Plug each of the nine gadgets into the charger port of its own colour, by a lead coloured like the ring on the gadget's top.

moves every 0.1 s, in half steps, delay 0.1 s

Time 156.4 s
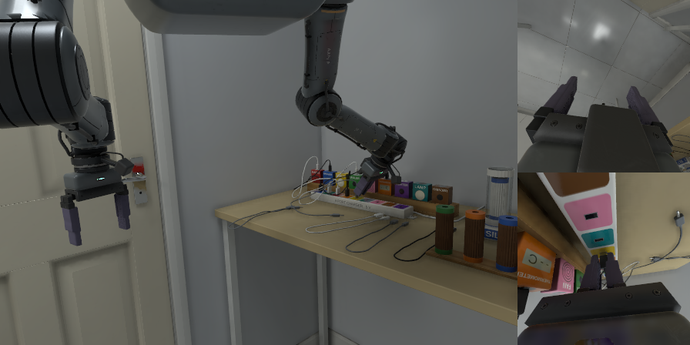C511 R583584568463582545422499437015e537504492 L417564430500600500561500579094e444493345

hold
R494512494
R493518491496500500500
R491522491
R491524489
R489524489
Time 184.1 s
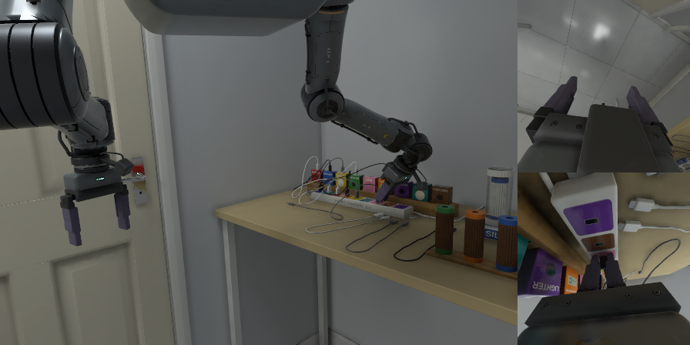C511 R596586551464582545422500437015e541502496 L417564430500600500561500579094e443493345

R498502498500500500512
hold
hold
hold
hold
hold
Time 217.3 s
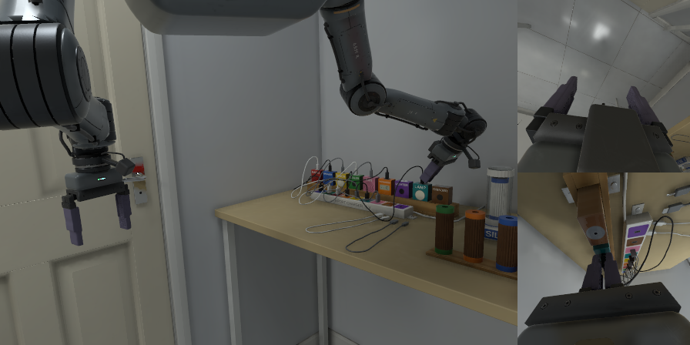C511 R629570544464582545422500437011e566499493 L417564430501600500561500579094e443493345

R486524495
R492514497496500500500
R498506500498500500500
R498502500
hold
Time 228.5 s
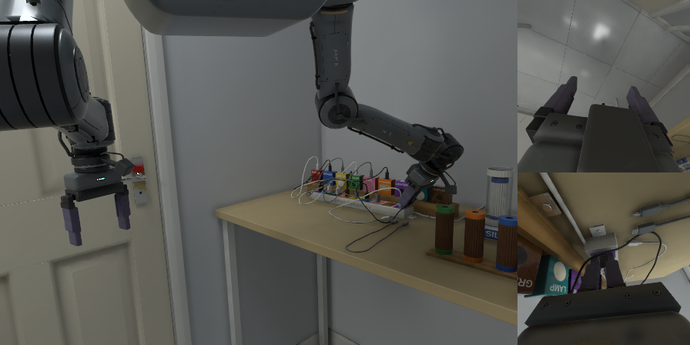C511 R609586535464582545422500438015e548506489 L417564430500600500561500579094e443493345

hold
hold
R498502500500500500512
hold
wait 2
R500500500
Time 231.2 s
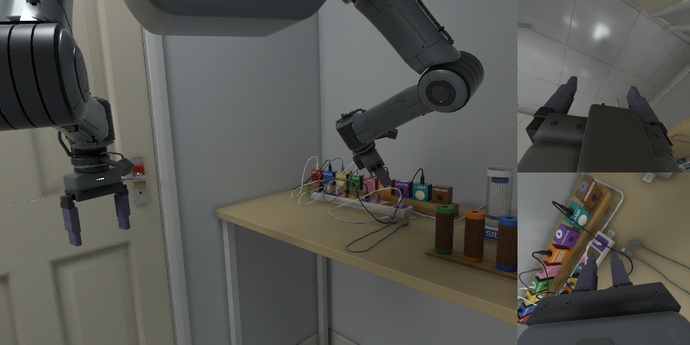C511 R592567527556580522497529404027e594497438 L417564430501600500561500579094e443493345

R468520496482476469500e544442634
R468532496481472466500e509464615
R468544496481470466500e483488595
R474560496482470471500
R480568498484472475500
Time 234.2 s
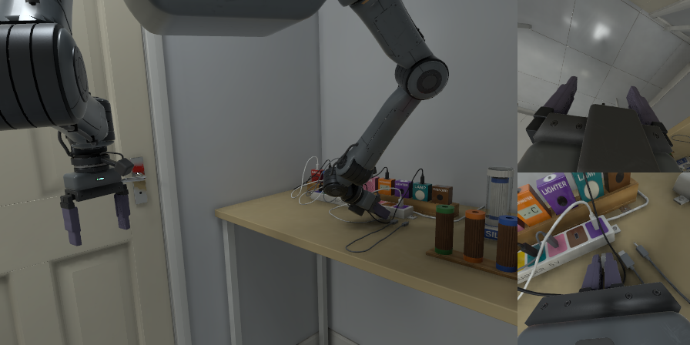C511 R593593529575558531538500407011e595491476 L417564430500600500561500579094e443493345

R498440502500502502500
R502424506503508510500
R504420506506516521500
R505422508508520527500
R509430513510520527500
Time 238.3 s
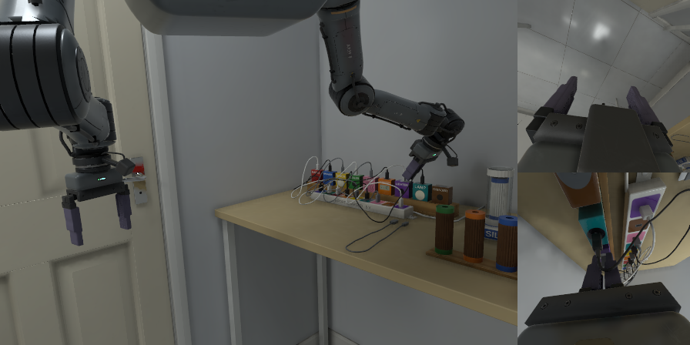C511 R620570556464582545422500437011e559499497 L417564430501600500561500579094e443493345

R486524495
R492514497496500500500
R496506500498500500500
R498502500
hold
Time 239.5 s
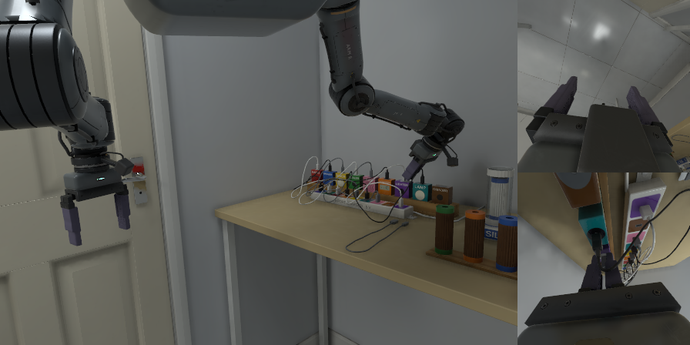C511 R620570556464582545422500437019e560499497 L417564430500600500561500579094e443493345

hold
R504488496
R507466486
R502448472
R490436453500500498500
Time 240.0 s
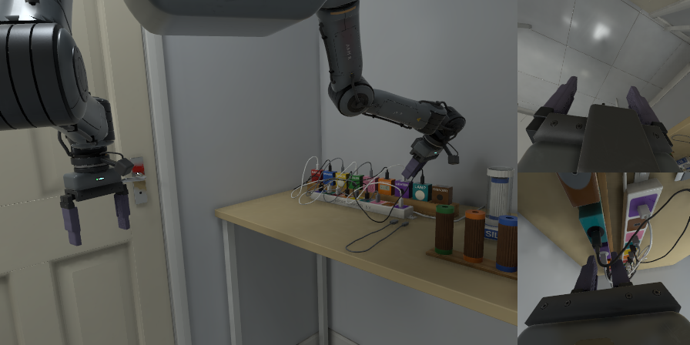C511 R620567554464582545422500437027e559499497 L417564430500600500561500579094e443493345

R472444442497506488500
R457466439494512473500e391538454
R446486440489514461500
R446496440483512457500
R454502444481504456500
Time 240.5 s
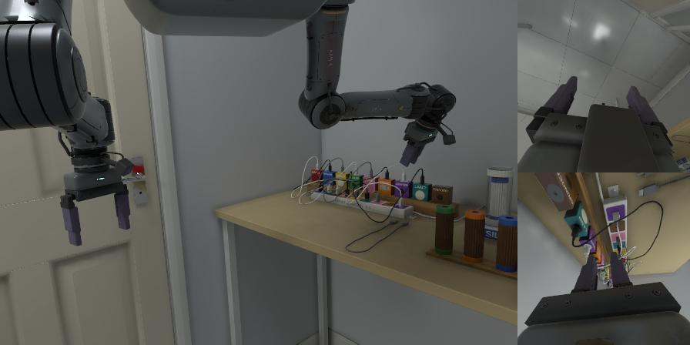C511 R612555540483589543419513443027e536507487 L417564430500600500561500579094e443493345

R460506449479494458500
R461510455477486460500
R465514461477480462500
R471516466479472464500
R474518470481468466500
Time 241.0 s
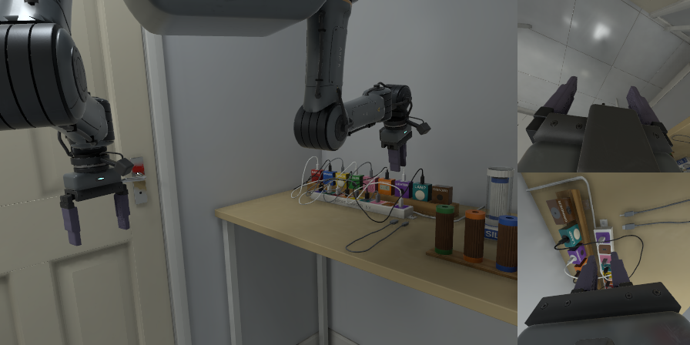C511 R601556526518595525432530433027e535516444 L417564430500600500561500579094e443493345

R476522474482464469500
R480522478482462469500
R483522483484462469500
R487524485484460471500
R487526487486458471500
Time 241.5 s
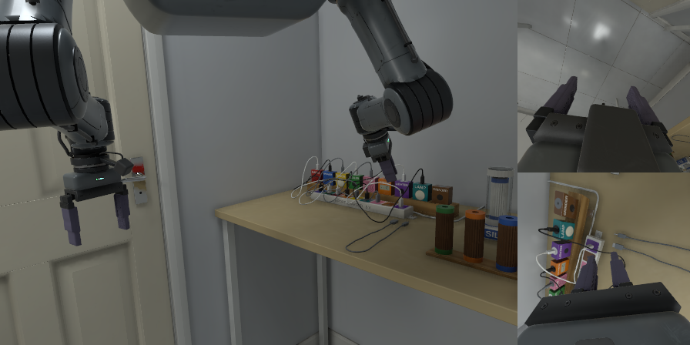C511 R594562519541589518469533411027e574504420 L417564430501600500561500579094e443493345

R485528487488458471500e631422568
R487528487488460471500
R487528489490462473500
R489528489492464475500
R493524491494468479500
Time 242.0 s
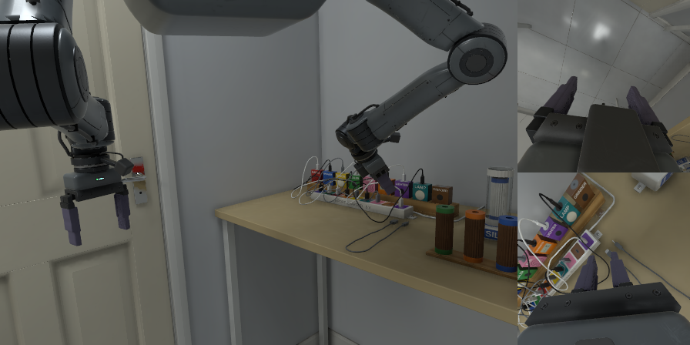C511 R591570516556578528513525404027e608483442 L417564430501600500561500579094e443493345

R495522492493472483500e506482583
R495522490493476483500e490496573
R493522489493476483500
R496522494495476484500
R497524492495476484500
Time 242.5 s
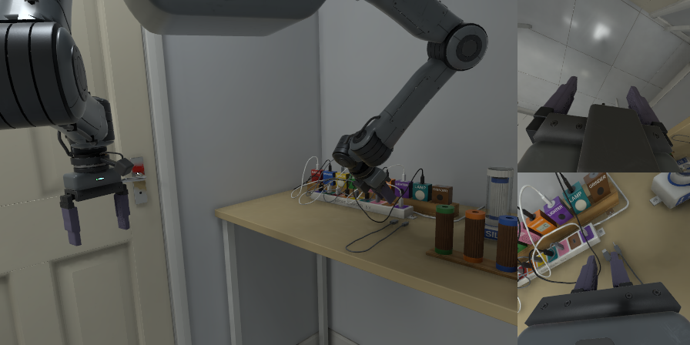C511 R590575514560569540541515410027e610477468 L417564430500600500561500579094e443493345

R497526490495474482500
R497534492496468478500
R496540496496466476500e447544534
R498540498497476484500e465534511
R502534498498490494500e485520493
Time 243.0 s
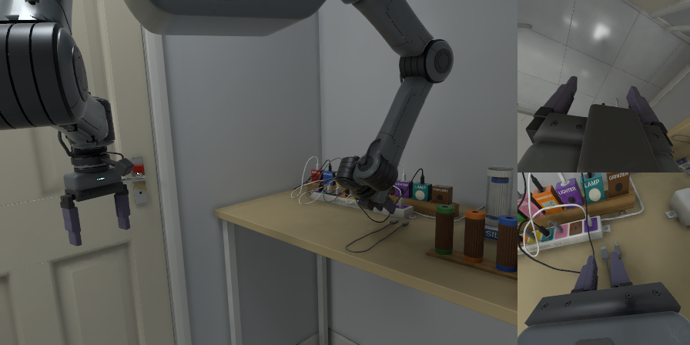C511 R589584513560559554566502425027e598485481 L417564430500600500561500579094e443493345

R504520496e497506492
Re498502496
R498500500500500500500
hold
R500500498
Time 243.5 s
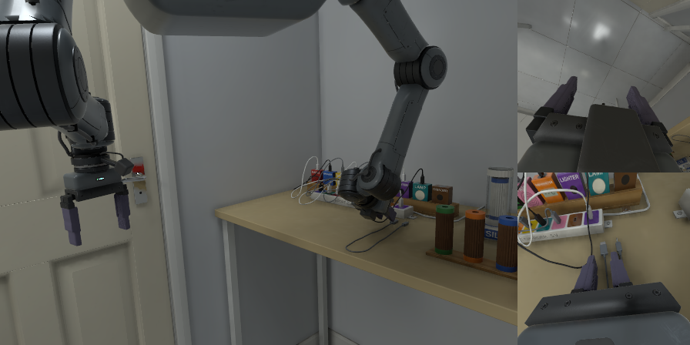C511 R589588513559557557569500428027e596488480 L417564430500600500561500579094e443493345

R506500502
R519504517
R530508528
R530514528
R522518522
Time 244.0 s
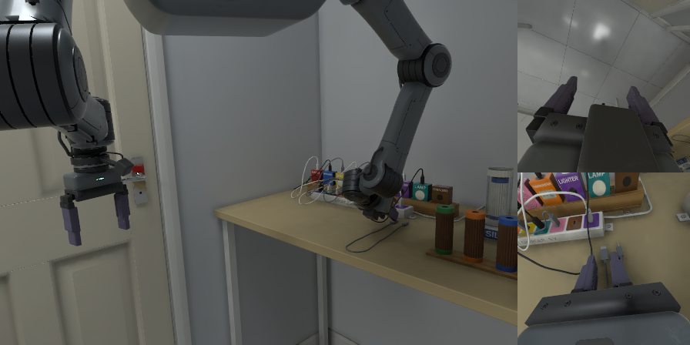C511 R593589516559557557569500428027e599486479 L417564430501600500561500579094e443493345

R511518513
R506514506
R502508502
hold
hold
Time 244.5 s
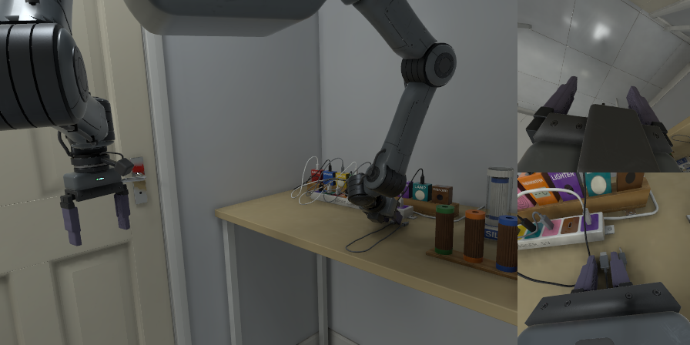C511 R596593519559557557569500428027e600486477 L417564430500600500561500579094e443493345

R500500500500502500473
hold
hold
hold
hold
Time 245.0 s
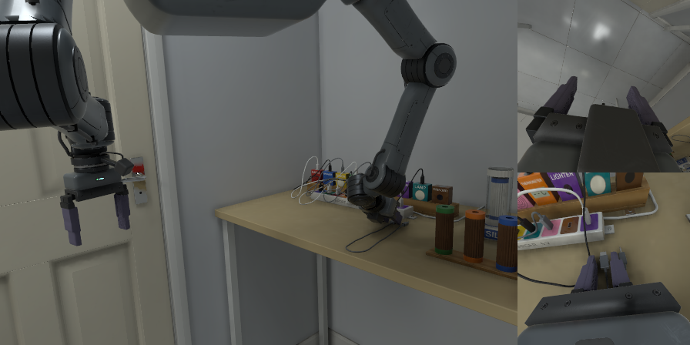C511 R596593519560557556569500427025e600486477 L417564430500600500561500579094e443493345

hold
R500498500
R498482502
R498460502500500502500
R498456504498506506500
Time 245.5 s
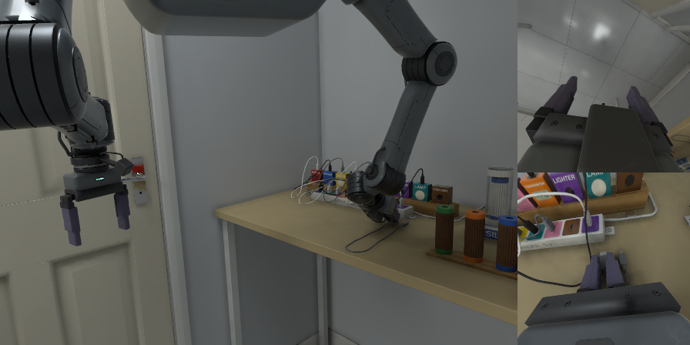C511 R596591519559558556569500427015e600485477 L417564430500600500561500579094e443493345

R500466504493514510500
R498476502491518513500
R498476502491518515500
R496478504493518515500
R496484506493518514500
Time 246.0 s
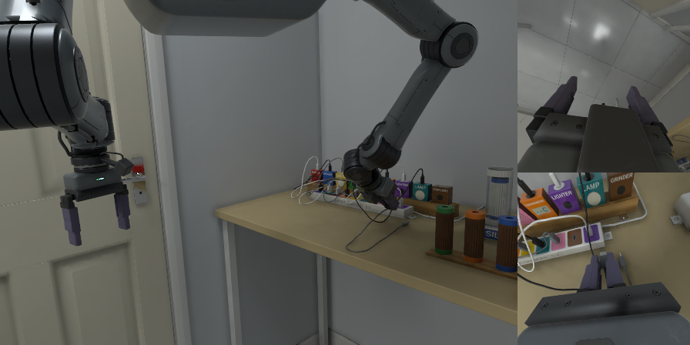C511 R595582520559568544558502419015e610475474 L417564430501600500561500579094e443493345

R496486506493518514500
R498486506493520514500
R502484506493522514500
R501484508493526515500
R503482508493530517500e445570412
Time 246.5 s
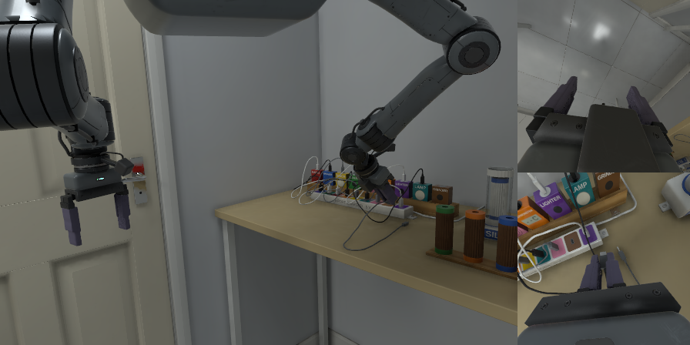C511 R594578521557578527541502409015e611479454 L417564430501600500561500579094e443493345

R503480510492536519500
R503478512492542521500
R501484508492546523500
R499486508496546524500
R499486510498546524500
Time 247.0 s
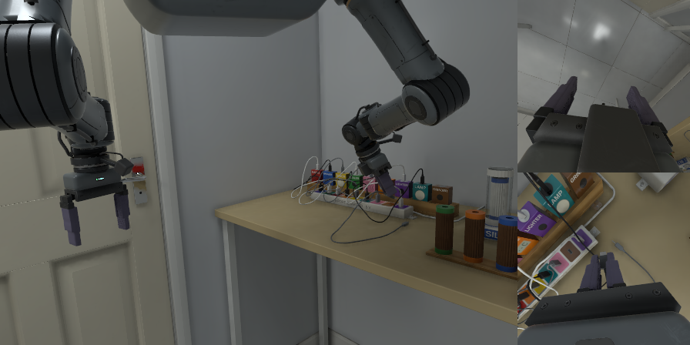C511 R595574523544590501504499400015e585503435 L417564430500600500561500579094e443493345

R499488510500546524500
R499490510504546524500
R499492512508546523500
R499492514514544525500
R499492514518540525500
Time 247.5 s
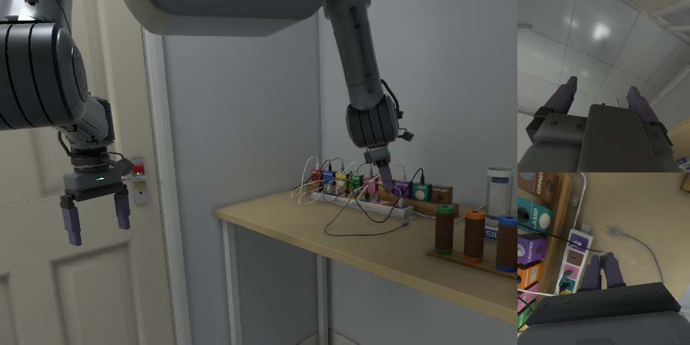C511 R594571526519598492462499407015e557515444 L417564430500600500561500579094e443493345

R499496514522536528500
R501498516526534528500
R501500516530530530500
R499500516530526530500
R499504516532524533500
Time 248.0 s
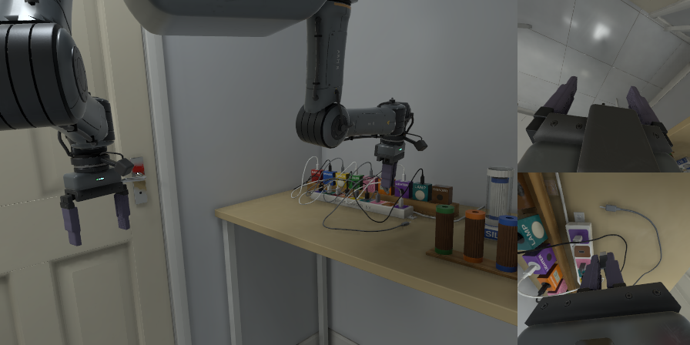C511 R594570530490599514434504425015e534516460 L417564430500600500561500579094e443493345

R501508514531520535500
R501518518529514534500
R502530524528512532500
R514538531518508523500
R531542536507502509500
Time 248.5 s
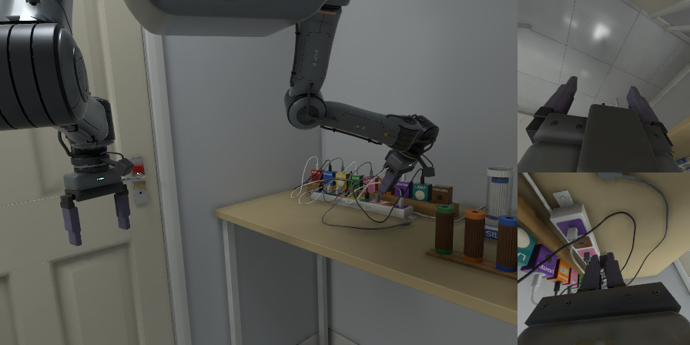C511 R594575536465583544423500437015e528506489 L417564430501600500561500579094e443493345

R544534533
R540520527
R527508518
hold
hold
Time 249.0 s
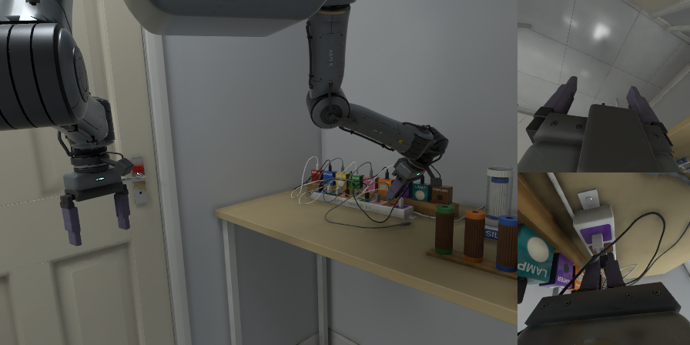C511 R602582543464582545422500437015e543506490 L417564430501600500561500579094e443493345

hold
hold
hold
hold
hold
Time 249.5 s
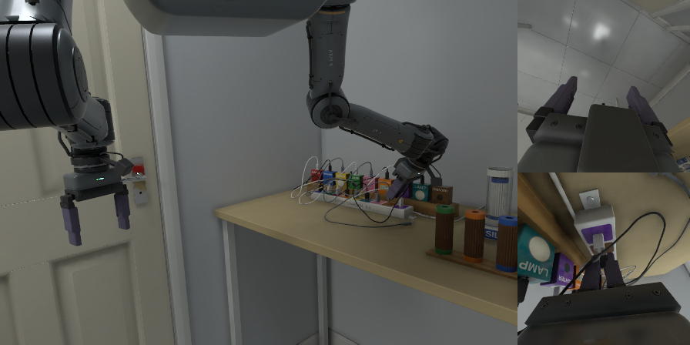C511 R602582543464582545422500437015e543506490 L417564430500600500561500579094e443493345

hold
hold
hold
R502504502
R502508502
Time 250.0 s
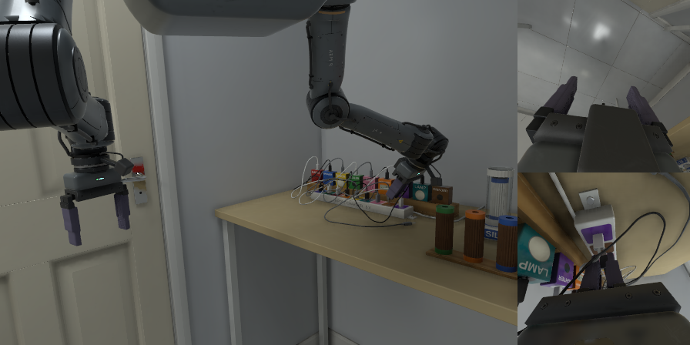C511 R602582543464582545422500437015e543506490 L417564430500600500561500579094e443493345

R502510502
R502508500
R500508500
R498508498
R498508498
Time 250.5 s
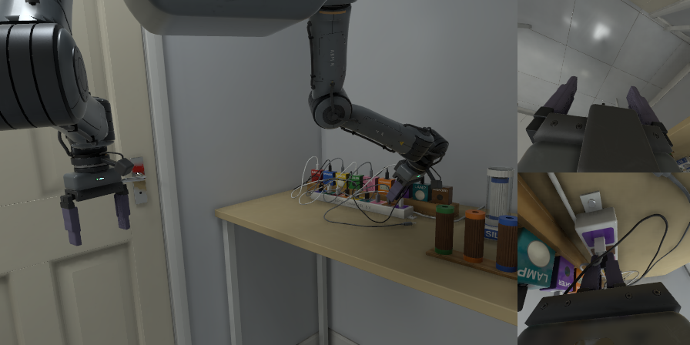C511 R602584543464582545423500437015e544506490 L417564430501600500561500579094e443493345

R498508498498502500500
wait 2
R494514498
R490520495496500500500
R488526495
R488526495
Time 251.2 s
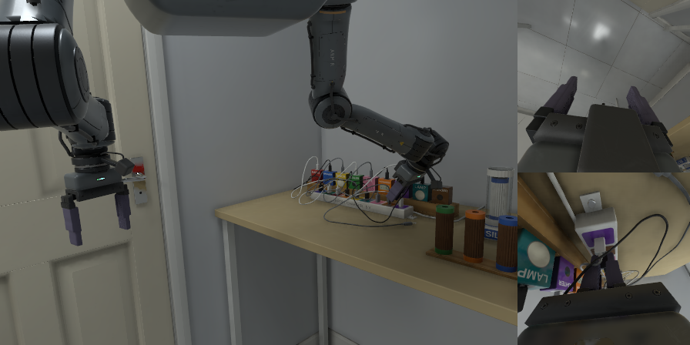C511 R602584543464582545422500437015e544506490 L417564430501600500561500579094e443493345

R488526493496502500500
R488530493
hold
hold
R494512498498500500500
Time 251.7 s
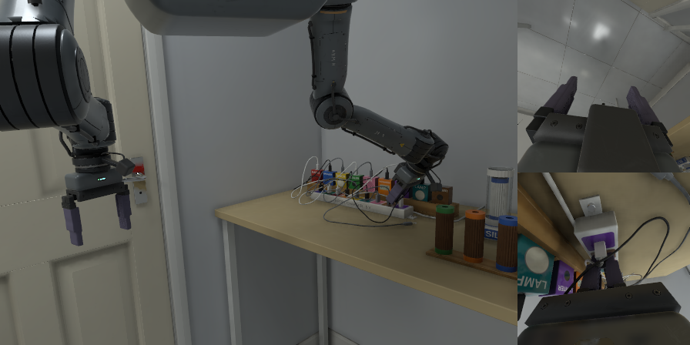C511 R602586543464582545422500437015e544507489 L417564430501600500561500579094e443493345

R498504500
R500502500
hold
hold
R500502500500500502512
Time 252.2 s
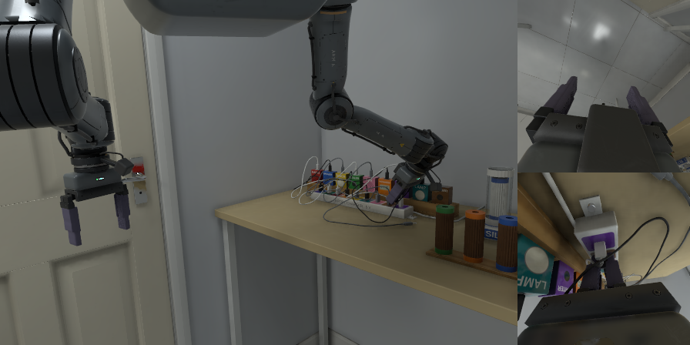C511 R602586543464582544422500437015e545507489 L417564430500600500561500579094e443493345

hold
hold
hold
R500502500500500500500
hold
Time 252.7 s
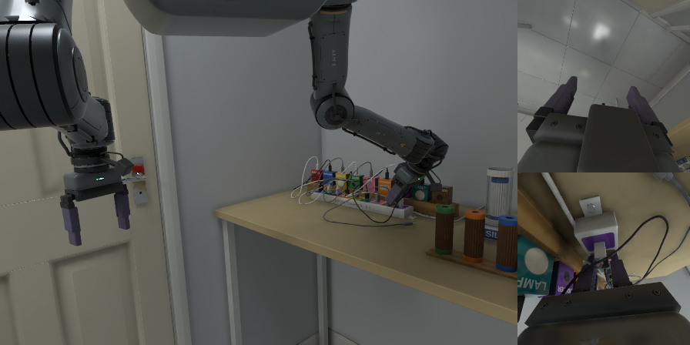C511 R602586543464582544422500437027e545507489 L417564430500600500561500579094e443493345

R500496498
R505478492
R511458485500498498500
R512444479497484488500
R506442474496468476500
R500452478496462470500
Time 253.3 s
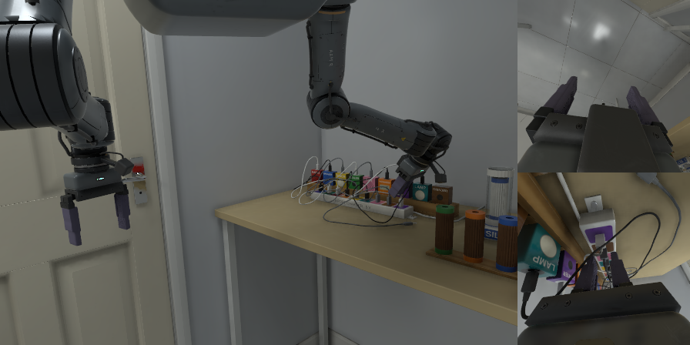C511 R604578540465584542425502433027e542506490 L417564430500600500561500579094e443493345

R496466480497460466500
R494476479497460464500
R492482477499462462500
R490486477501464460500
R488490475501466460500
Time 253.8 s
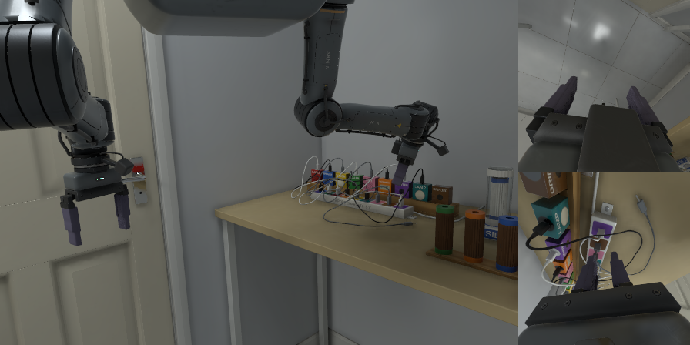C511 R604568534482594529458520411027e534511479 L417564430500600500561500579094e443493345

R488492473499470458500
R488494471499474456500e501522350
R488498473501480458500e529510336
R488500477501486462500e569494335
R492502479501490464500
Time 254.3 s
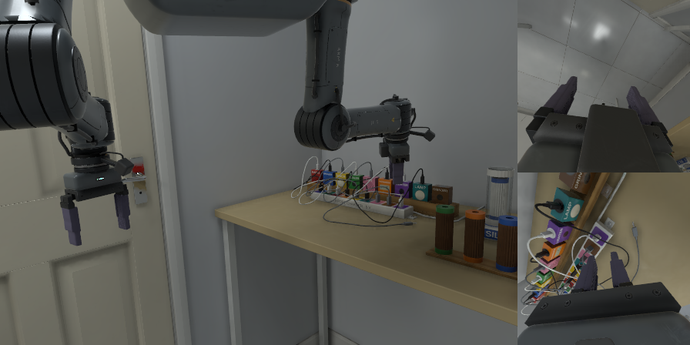C511 R600566527514595528494529404027e534516445 L417564430500600500561500579094e443493345

R489506481499492466500
R483510481496496468500
R482514479494498467500
R484518477492500471500
R486520479492502473500
